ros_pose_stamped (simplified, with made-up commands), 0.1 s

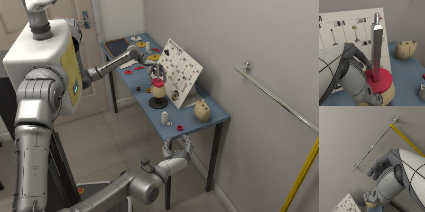R 502 -234 1160, 10 99 -3, 99 -10 4, 37, tips 14 24 134, 26 77 135, 7 77 135, -11 43 71. L 490 434 965, 15 -51 -85, -95 -31 2, 46, tips 11 -5 134, 17 -85 135, 7 -48 68, -11 -46 61. Base. Camera 385 -935 1916, 6 77 -64, 100 -9 -1
right_pose: {position: {x: 0.5019, y: -0.2342, z: 1.1600}, orientation: {x: -0.522, y: -0.492, z: -0.527, w: 0.455}}
right_gripper: {position: 0.0366}
right_thumb: {thumb_x: 0.0143, thumb_y: 0.0242, thumb_z: 0.1339}
right_index: {index_x: 0.0259, index_y: 0.0771, index_z: 0.1354}
right_middle: {middle_x: 0.0071, middle_y: 0.0768, middle_z: 0.1354}
right_ring: {ring_x: -0.0107, ring_y: 0.0433, ring_z: 0.0715}
left_pose: {position: {x: 0.4897, y: 0.4345, z: 0.9649}, orientation: {x: 0.780, y: -0.560, z: 0.220, w: 0.171}}
left_gripper: {position: 0.0459}
left_thumb: {thumb_x: 0.0111, thumb_y: -0.0046, thumb_z: 0.1339}
left_index: {index_x: 0.0166, index_y: -0.0855, index_z: 0.1354}
left_middle: {middle_x: 0.0067, middle_y: -0.0479, middle_z: 0.0684}
left_ring: {ring_x: -0.0107, ring_y: -0.0460, ring_z: 0.0607}
base: {forward: 0.0000, left: 0.0000, turn_left: 0.000}

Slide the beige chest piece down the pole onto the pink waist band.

right_pose: {position: {x: 0.5018, y: -0.2344, z: 1.1600}, orientation: {x: -0.522, y: -0.492, z: -0.527, w: 0.456}}
right_gripper: {position: 0.0367}
right_thumb: {thumb_x: 0.0145, thumb_y: 0.0248, thumb_z: 0.1339}
right_index: {index_x: 0.0258, index_y: 0.0774, index_z: 0.1354}
right_ring: {ring_x: -0.0106, ring_y: 0.0433, ring_z: 0.0716}
left_pose: {position: {x: 0.4898, y: 0.4344, z: 0.9651}, orientation: {x: 0.780, y: -0.560, z: 0.220, w: 0.171}}
left_gripper: {position: 0.0472}
left_thumb: {thumb_x: 0.0112, thumb_y: -0.0064, thumb_z: 0.1339}
left_index: {index_x: 0.0166, index_y: -0.0925, index_z: 0.1354}
left_middle: {middle_x: 0.0067, middle_y: -0.0459, middle_z: 0.0764}
left_ring: {ring_x: -0.0107, ring_y: -0.0430, ring_z: 0.0677}
base: {forward: -0.0001, left: 0.0000, turn_left: 0.000}
